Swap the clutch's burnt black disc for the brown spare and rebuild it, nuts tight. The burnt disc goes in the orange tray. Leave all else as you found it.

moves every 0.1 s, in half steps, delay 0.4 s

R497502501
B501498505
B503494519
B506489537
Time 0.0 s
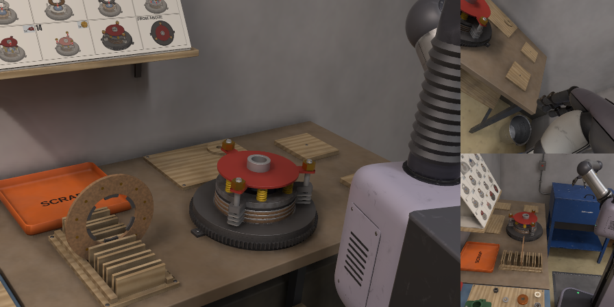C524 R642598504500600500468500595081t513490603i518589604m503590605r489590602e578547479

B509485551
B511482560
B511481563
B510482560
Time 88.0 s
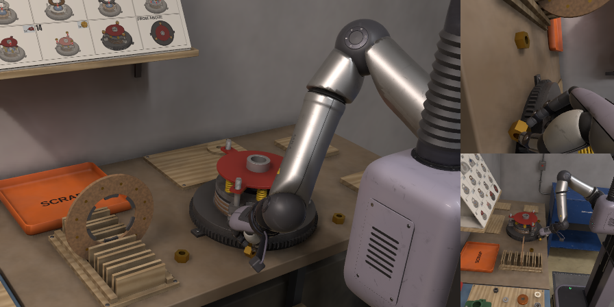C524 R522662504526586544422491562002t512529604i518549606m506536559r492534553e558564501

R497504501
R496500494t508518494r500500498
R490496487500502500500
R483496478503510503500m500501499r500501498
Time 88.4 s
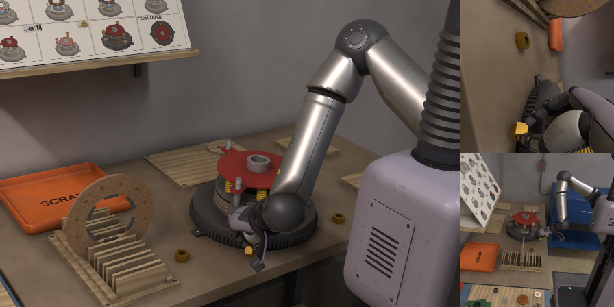C524 R522662504526586544422491562001t510529604i517548606m505536556r492534551e558564501

R475500472503518508500t502516494
R467502469506526511500m500501499
R464504468505530513500t499498502i497503502m500499509r500499507
R468508472506526511500t500499502i497501502r500499508
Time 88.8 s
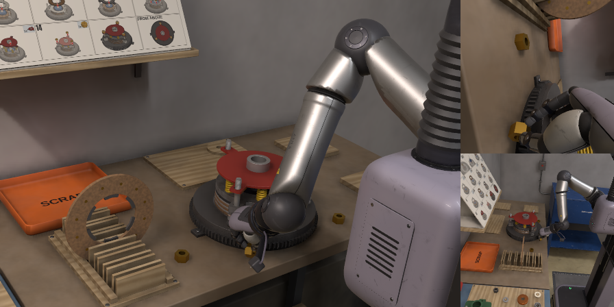C524 R522661503526586544423491563000t515535603i517540603m505536554r492534549e556564500

R476512479505520509500t501501501
R485510489i500497499
Rt502510497i502490497m500500499r500500499
Rt502507498i501495498m500500497r500500497
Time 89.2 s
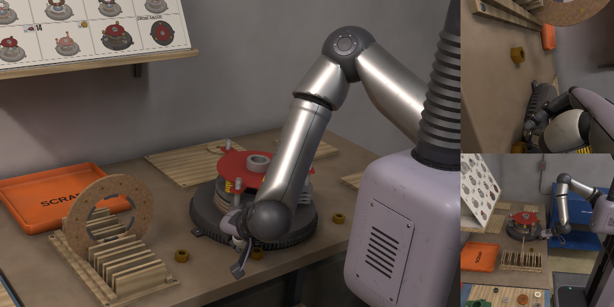C524 R516661497527586543434484573000t512534604i515543605m505536558r492534552e549568496

Rt501506499i500497499
R497502501i500496499m500500498r500500498
R497484501t501501499i500501500
R496460500497500501500t501490500i499511501m500500502r500500501
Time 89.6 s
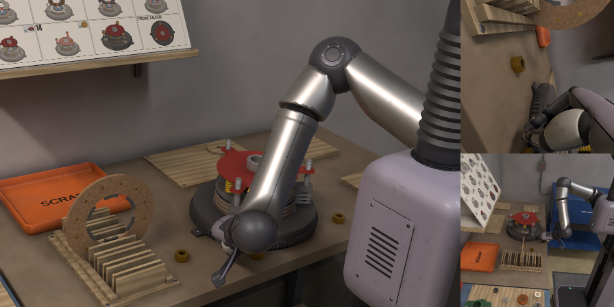C524 R514662495527586543440481577000t511534605i515541605m505536561r492534554e547570494

R495432502489500506500t501481500i498520501m500500503r500500503
R496414505477500514500t501481500i499520500
R496404509468500519500i499513499e612426542
R497400512462498523500e632436546
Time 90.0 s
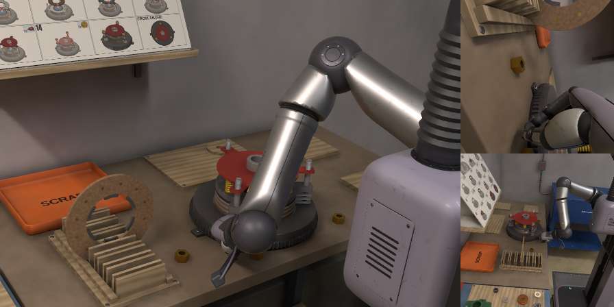C524 R514661495527586543439481577000t511534605i514544606m505536559r492534552e548568494

R497398514460498524500i500501500e640450543
R496398516460498524500e639462536
R495404528462498523500e633478529
R492412546467498521500e620494524
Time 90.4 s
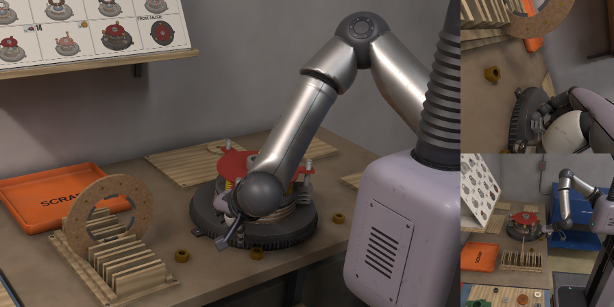C524 R513646495519593530441486580023t513515605i513564606m505536562r492534555e564556500

R489434563479500515500e590504518
R488458566488500508500
R489482552
hold
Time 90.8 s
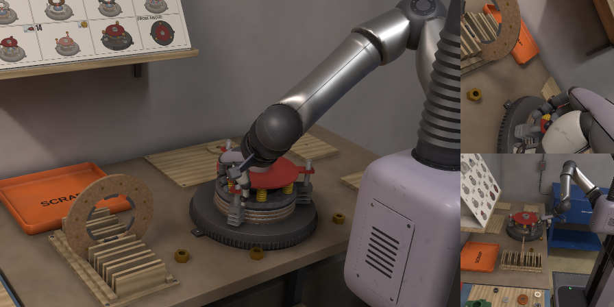C524 R512628498505600507441497581024t513513605i513564606m505536562r492534555e587552507

hold
hold
hold
B501498500
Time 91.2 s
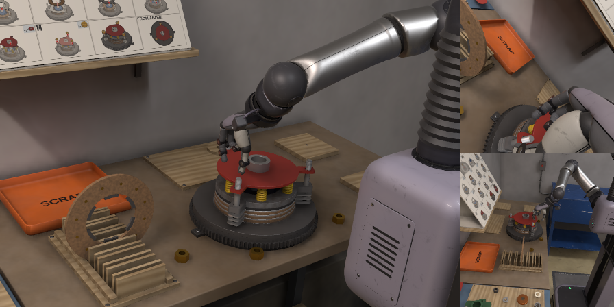C524 R511621508500600500441500581024t513513605i513564606m505536562r492534555e594554509

B505489500
B511475500
B517462500
B520453500
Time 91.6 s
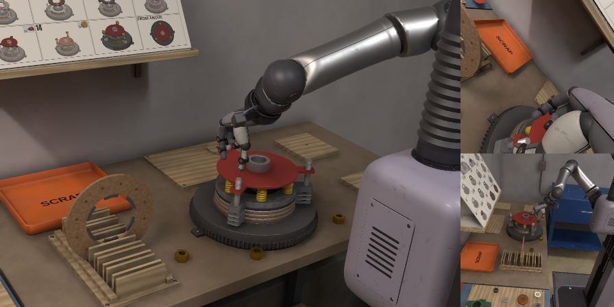C524 R511621508500600500441500581024t513513605i513564606m505536562r492534555e594554509

B522450501
B521452501
B517459500
B512470500
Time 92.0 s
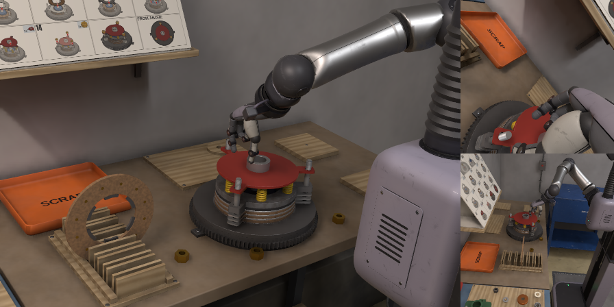C524 R518621523500600500441500581024t513513605i513564606m505536562r492534555e602554523

B506485500
hold
hold
hold
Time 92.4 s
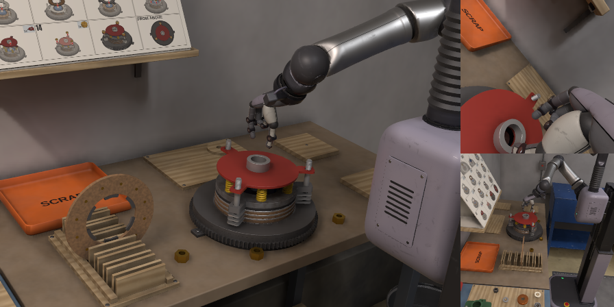C524 R527622542500600499441501581024t513513605i513564606m505536562r492534555e613553539

hold
hold
hold
hold
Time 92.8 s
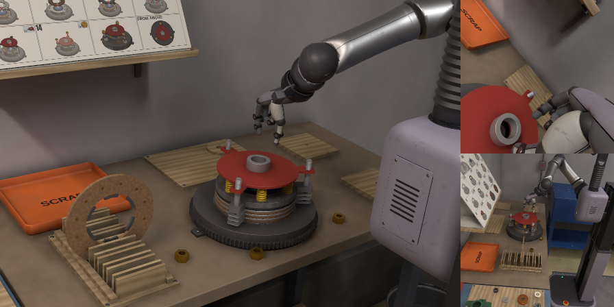C524 R528621540500600500441500581024t513513605i513564606m505536562r492534555e614552540

hold
hold
hold
Ri500502500m500500501
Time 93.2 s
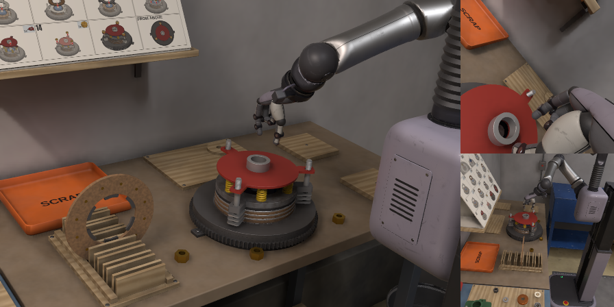C524 R529621541500600500441500581024t513513605i513564606m505536562r492534555e614553540

Rt500494501i501508501m499501512
Rt500485501i504517500m498512530
Rt500480499i505520498m499538539
Rt500483498i506516498m501546529
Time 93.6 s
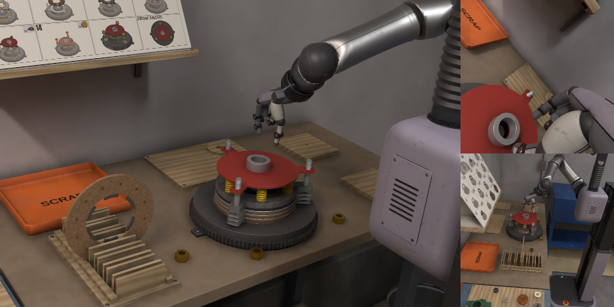C524 R529621541500600500441500581025t513513605i513565606m505536562r492534555e614553540

Rm502537511
Rm501522501
hold
hold
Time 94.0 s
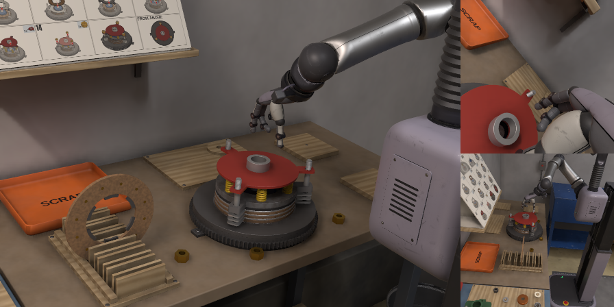C524 R529621541500600500441500581070t512494604i518586605m504568604r492534555e614553540

Rm500501500
R499504497t500507501i500495501m500496500
R494518500t500509501i500486501m500487500
R488538504
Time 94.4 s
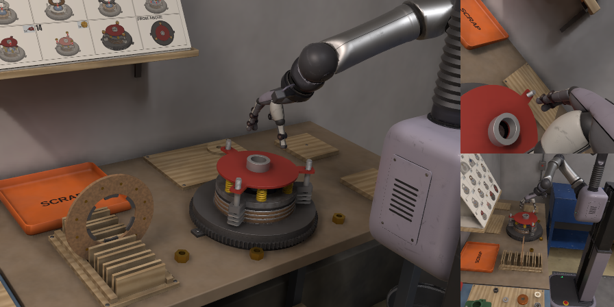C524 R529621541500600500441500581081t512490603i520589604m505590605r492534555e614553540

R484552506t500505500i500495500m500495500
R487560505t500505500i500499500m500497500
R493560501t500509501i500495500m500495500
R499556497t500502500i500499500m500498500
R500540496
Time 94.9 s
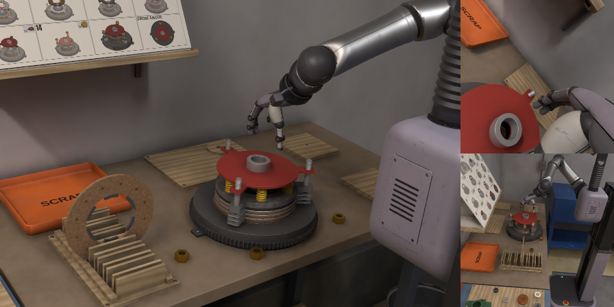C524 R527625541500600500441500581066t513499604i520576605m505578605r492534555e611554541

hold
hold
R502502496t500503500i500497500m500497500
Rt500505500i500495500m500495500
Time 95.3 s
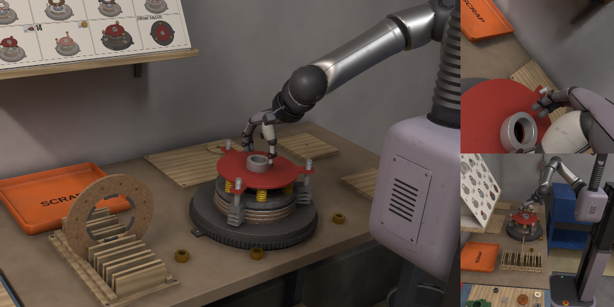C524 R526635542500600500441500581058t513504605i520574605m505575605r492534555e607557542

Rm500495500
Rt500505500i500495500m500495500
Rt500504500i500495500m500495500
Rt500504500i500495500m500495500
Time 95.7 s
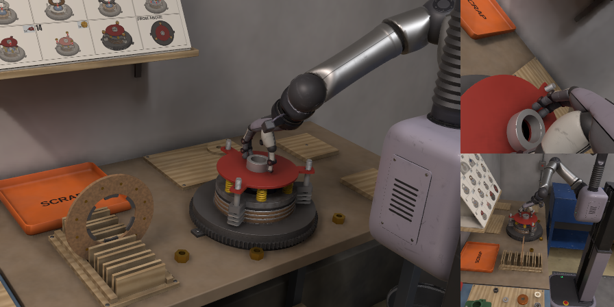C524 R526636542500600500441500581057t513504605i520574605m505574605r492534555e606558542

Rt500504500i500495500m500495500
Rt500504500i499500500m501500500
Rt501512499i499494499m500495499r500500499
Rt502527494i499487498m500488497r500500498
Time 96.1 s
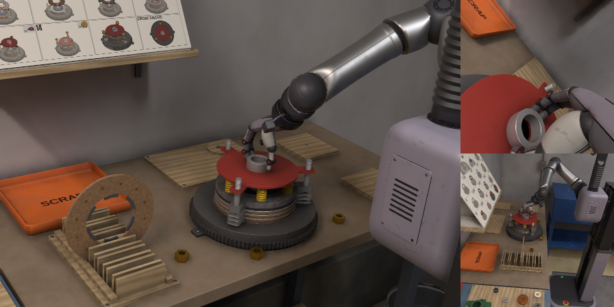C524 R526636542500600500441500581046t513510605i520568605m505568605r492534555e606558542

Rt504538487i498479496m499481494r500500497
Ri498480495
Rt505538486i498477494m500479493r500500498
Rr500500498
Rr500500498
Rt504533490i498481496m499483495r500500498
Rt503528492i498484497m499485496r500500498
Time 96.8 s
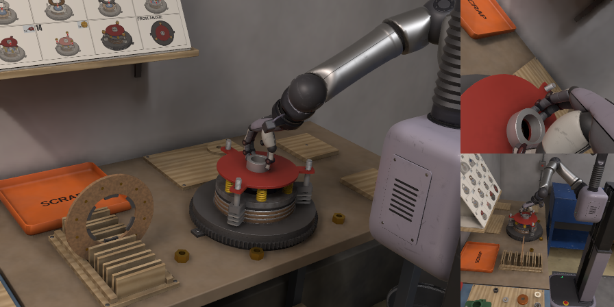C524 R526636542500600500441500581039t512514605i520566605m505565605r492534552e606558543

Rr500500498
Rt504528492r500501498
R501500492
hold
R501498492t504530491i497483496m500484495r500501499
Rt505534489i497480495m500482494
Rt505537487i498478495m500480493r499501499
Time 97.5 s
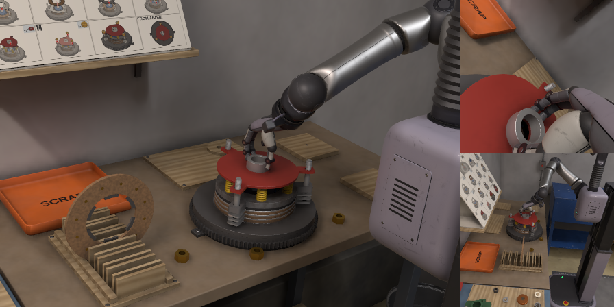C524 R526636542500600500441500581040t512513604i521566605m505565605r492535548e607558542

Rt506538485i498477494
R501498492
R501488492m499479492e496508505
R501476492e501504503
R501464492
R500456494
R499452493
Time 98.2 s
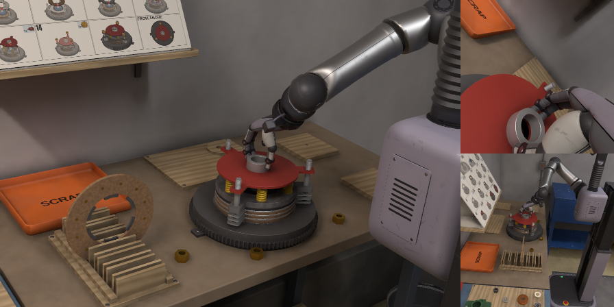C524 R526636542500600500441500581039t512514604i521566605m505566605r491536547e607558542

R500444494
R500444494
R500448494
R500464496
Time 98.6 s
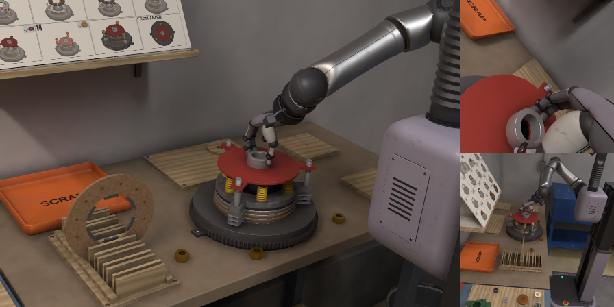C524 R526632542500600499441501581039t512514604i521566605m504565605r491536547e609556542

Rm501481493
hold
Rt502539485
hold
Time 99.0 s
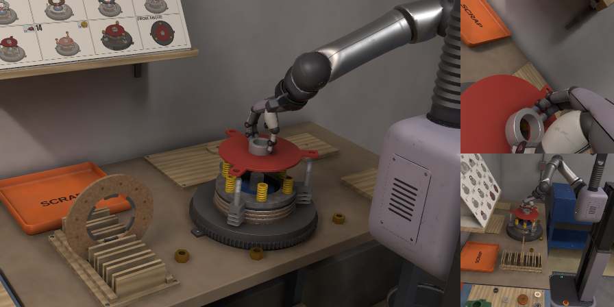C524 R526624542500600500441500581039t515513605i520566605m504564605r491536547e611553540

R502494496
R509494515
R521496539
R534498570t501539485e539532521
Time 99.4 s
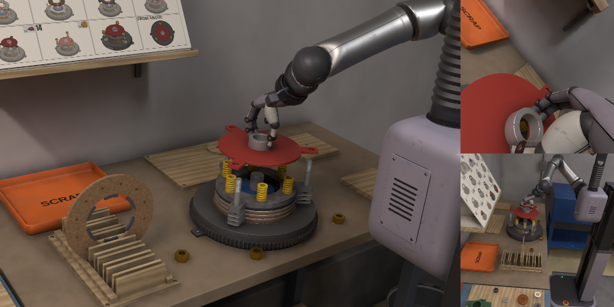C524 R526623542500600500441500581039t515513605i521566605m505564605r491536547e611553540

R543498594
R551500608
R553498613
R555498614
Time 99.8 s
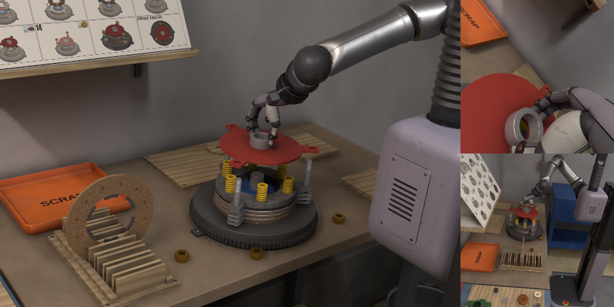C524 R528623546500600500441500581039t515513605i521566605m505564605r491536547e616555541

R555498614e535540515
R555498614
R553500613
R553498613
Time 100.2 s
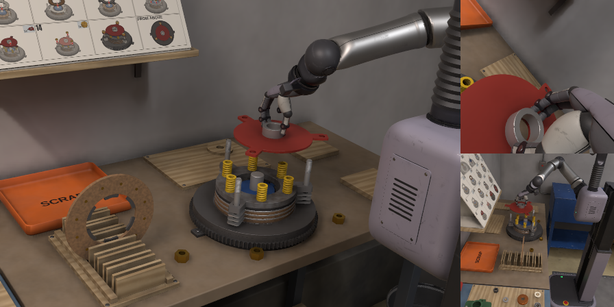C524 R536624566500600499441501581039t513513605i521565605m505564605r491536547e627561544

R554498611
R554496611502502501500
R554496609e477532519
R554500609e469538522
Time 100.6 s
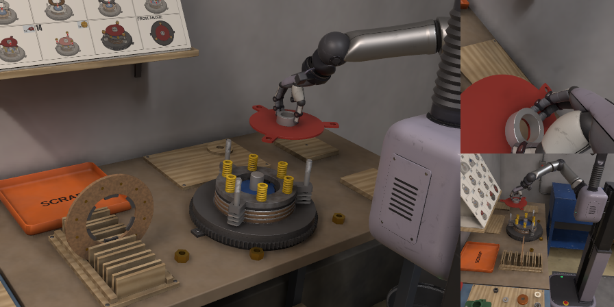C524 R545625586500600499441501581039t513513604i521565605m505564605r491536547e633566545

R553508606
R549522596
R541538580
R532556559
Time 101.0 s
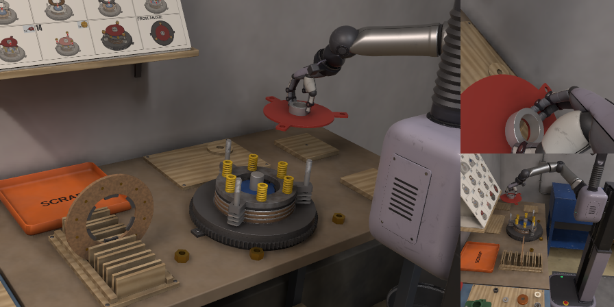C524 R554626607500600499441501581039t513513604i521565605m506564605r491536547e633571547

R522570541
R517578527
R512582518500500500500
R511576511
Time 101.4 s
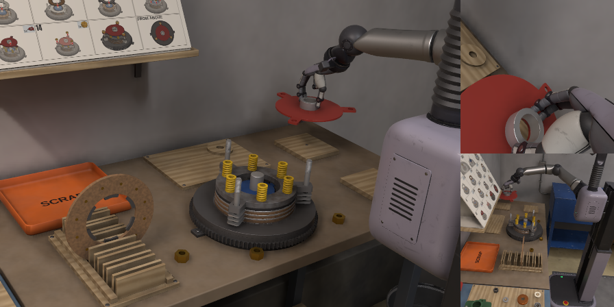C524 R562632625500600499441501581039t513513604i521565605m506565605r491536547e629578550

R508566506
R507546499
R505530493
R502518490
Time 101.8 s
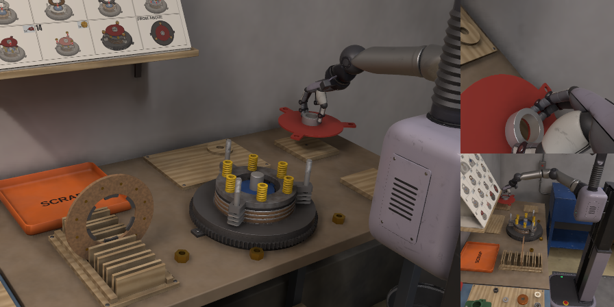C524 R565647632499600499441501581039t513513604i521565605m506565605r491536547e624586552

R500516489
R500516489
R502516490
R502508490
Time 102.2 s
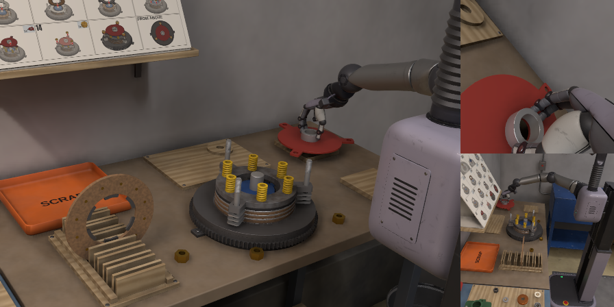C524 R566657633499600498441501581039t513513604i521565605m506564605r491536547e621591553

R503500488
hold
hold
R503506488t502532490i498482496m499484495
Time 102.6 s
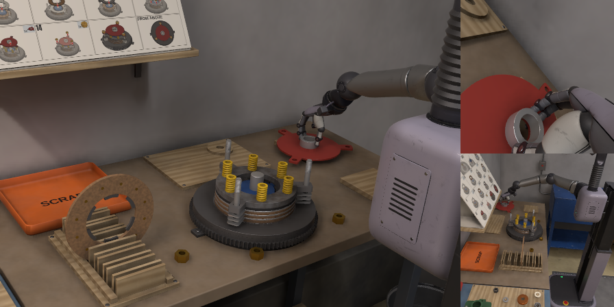C524 R566661633499600499441501581039t513513604i521565605m506564605r491536547e620593553

Rt501513498i499493499m500494499
Rt500499500i500501500m500501500
Rt500498500i500502500m500502500
Rt500497500i500503500m500502500
Rt500496500i500503500m500503500
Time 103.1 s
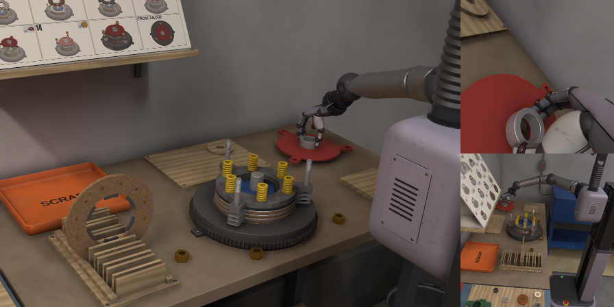C524 R566661633499600499441500581040t513513604i521566605m505565605r491536547e620593553

Rt500489500i499510500m500511500r500499504
Rt500491500i499508500r501498505
Rt500495500i499503500m500505500r501498506
Rr500499505
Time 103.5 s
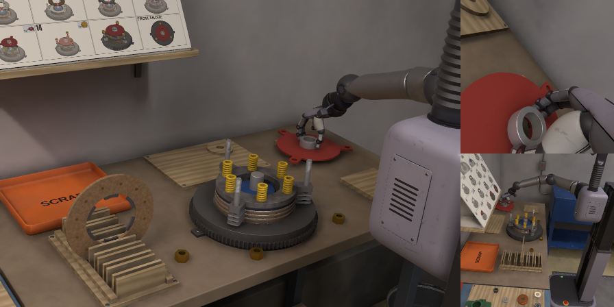C524 R566662633499600499441501581047t513510605i521570605m505568605r491536547e619593553

Rt500501500m500498500
Rr500500502
hold
hold
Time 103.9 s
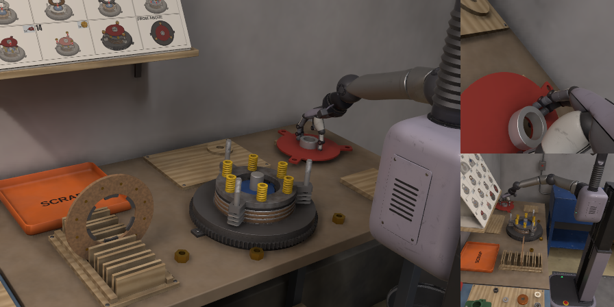C524 R566662633499600499441501581063t512502605i520576606m505577606r492534553e620593553

hold
hold
R501494492
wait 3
R499472487
R498446484e497490501
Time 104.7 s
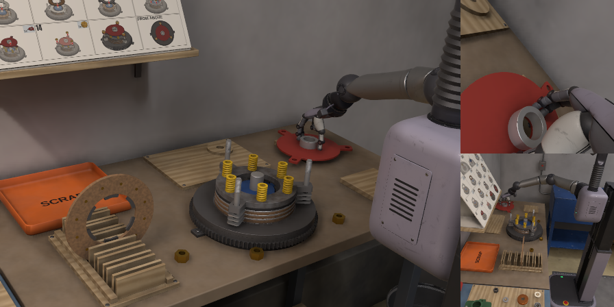C524 R566662633499600499441501581061t512502605i520576606m505576606r492534555e619593553

R495412481
R495390476
R492376473
R489374465t500504500i500497500m500496500
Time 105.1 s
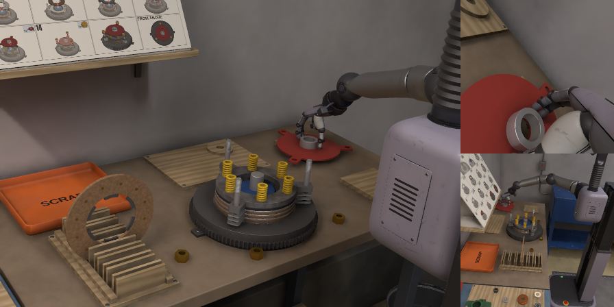C524 R566658633499600499441500581061t512502605i520576606m505576606r492534555e621591553

R478384448i500496500m500495500
R470400427t500504500m500495500
R461428406t500504500i500496500m500496500e514458486
R455456390t500504500i500496500e514466486
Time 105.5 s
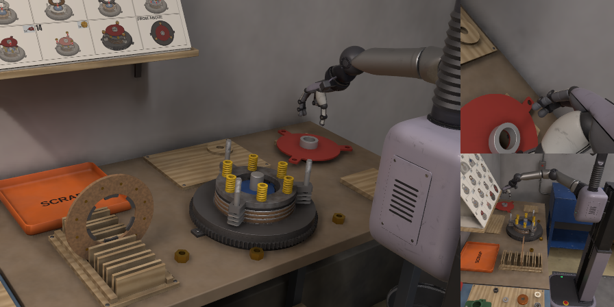C524 R564638630499600499441500581059t512503605i520575606m505575606r492534555e626581551

R450480380t500504500i500499500m500498500e506472490
R447492376t501516498i499493499m500491498r500500499e498474490
R448500375t500504500i500497500m500497500r500500501e488474493
R448500375t500497500i501500500m500502500r500500501e480476496
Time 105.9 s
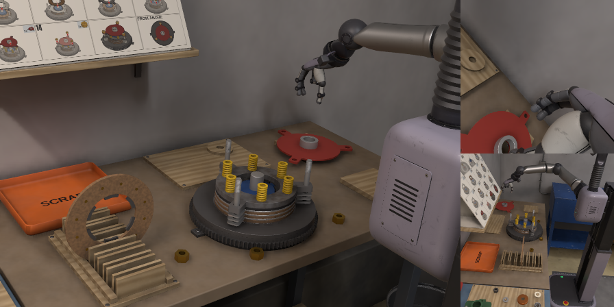C524 R558624616499600499441500581049t513508605i520570606m505569606r492534555e632572548

R448502375i501503500e471474497
R446502374i500502500e462474497
R446502374e453472498
R446500374e445472497
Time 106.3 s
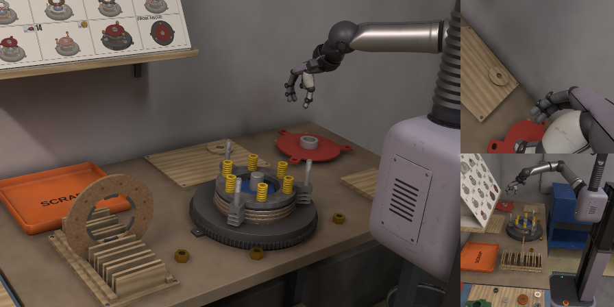C524 R548623595499600499442500581039t513515604i520566605m505565605r492534556e633567545

R448500375e439470496
R448502375e431470493
R448502375e424470490
R448504379e418474488
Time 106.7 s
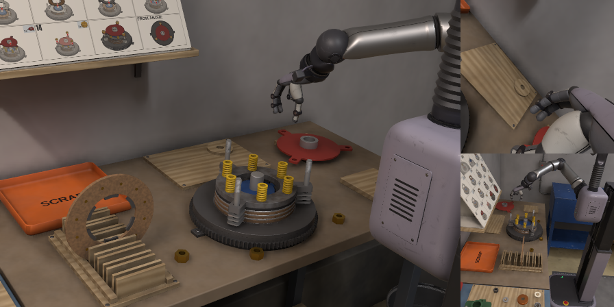C524 R539623574500600499442500581045t513511604i520568605m505568605r492534556e629561544

R457518395e421484491
R466534419e427498498
R481552451502500501500e441512506
R493558475e455522509
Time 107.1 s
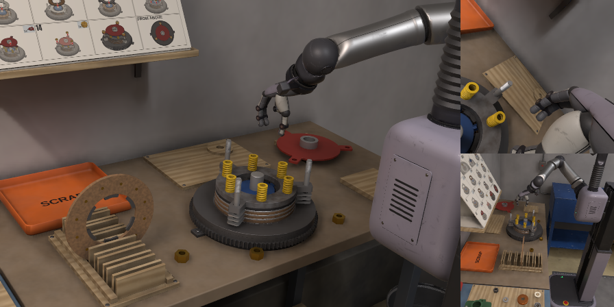C524 R530623553500600499442500581045t513510604i520568605m505568605r492534556e618555541

R499544491
hold
hold
hold
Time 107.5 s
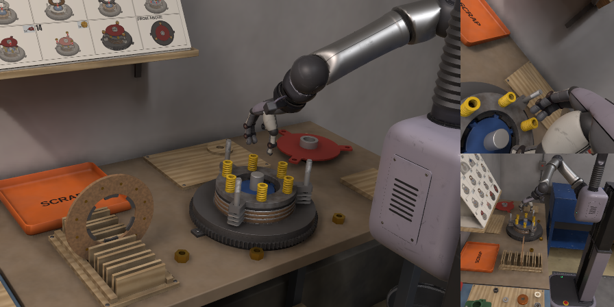C524 R526630542500600500442500581045t513510604i520568605m505568605r492534556e608555541

hold
hold
R500500496501500498500
R500510496502500496500t500504500i500499500m500499500
R500526496505500493500t501513499i500494500m500494499r500500498
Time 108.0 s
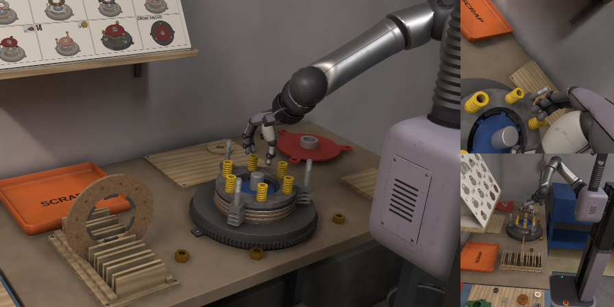C524 R526633542499600500442500581045t513510604i520568605m505568605r492534556e607556541

R499542497506500490500t500506500i500497500m500497500r500500499
R499546497506500490500t500498500i500499500m500499500r500500501
R499544497r500500501
R500540496
R502536496
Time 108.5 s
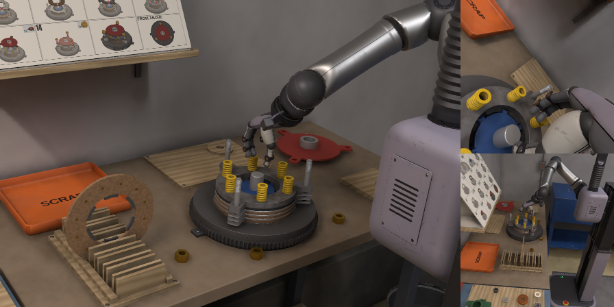C524 R526636542503600502442500581033t513519604i520564605m505564605r492534555e604556541

R502536496
R502530496
hold
hold
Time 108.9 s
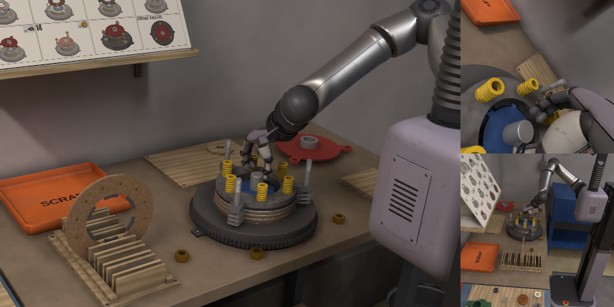C524 R526643542506600504442500581040t513513604i520565605m505565605r492534556e599559542

hold
hold
Rt500505500i500495500m500496500
hold
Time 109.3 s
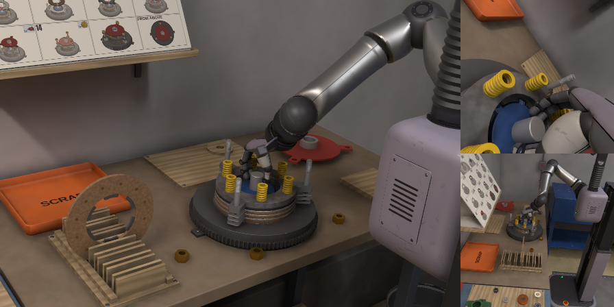C524 R526647542506600504442500581040t513513604i520565605m505565605r492534556e598560542

Rt500505500i500495500m500496500
Rt500504500i500495500m500496500
Rt500504500i500495500m500496500
Rt500504500i500494500m500496500
Rt500504500i500494500m500496500
